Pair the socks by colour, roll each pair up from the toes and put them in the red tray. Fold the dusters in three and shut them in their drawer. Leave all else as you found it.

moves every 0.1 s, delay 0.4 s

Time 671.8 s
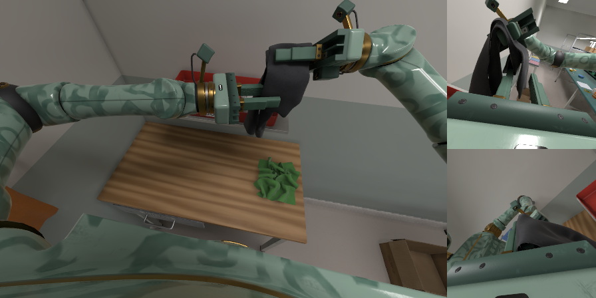C554 R522537330400500495496564577005e606560271 L524555322600500505505500400031e398552309 E511554

hold
hold
hold
hold
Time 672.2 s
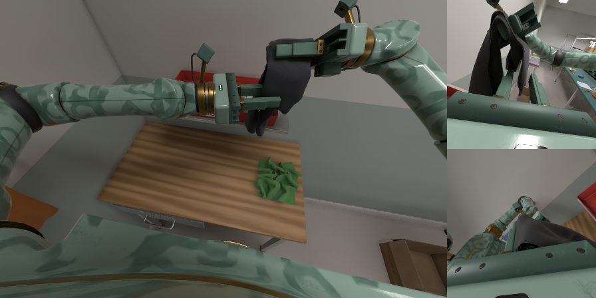C554 R522536330400500495496564577005e606559272 L524555322600500505505500400031e398552309 E511554

R500499499
hold
hold
hold
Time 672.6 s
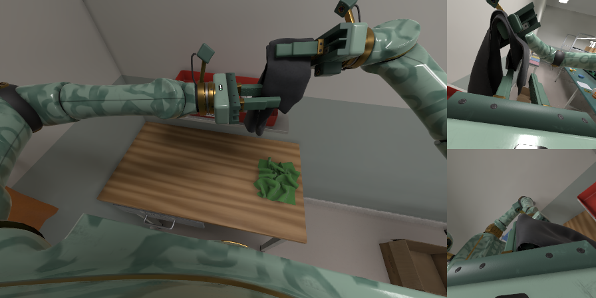C554 R522536330400500495496564577005e606559272 L524555322600500505505500400031e398552309 E511554

hold
hold
hold
hold
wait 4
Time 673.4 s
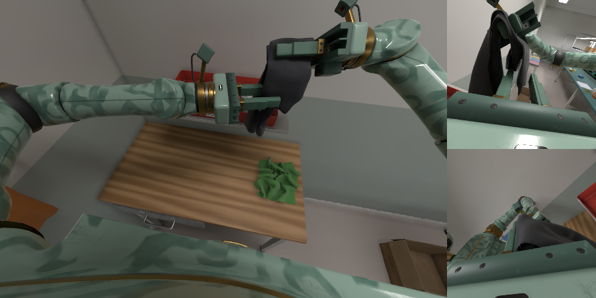C554 R522536330400500495496564577005e606559272 L524555322600500505505500400031e398552309 E511554

hold
R501498498
R502496497500500499500
R501495495
R500496493
R499498492
R498500492
R496502494
R496505497
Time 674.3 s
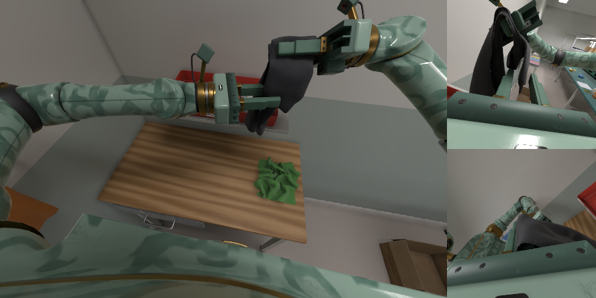C554 R522534329400501495497564577005e607558271 L524555322600500505505500400031e398552309 E511554

R497507499
R498506499
R499503499
R499501499
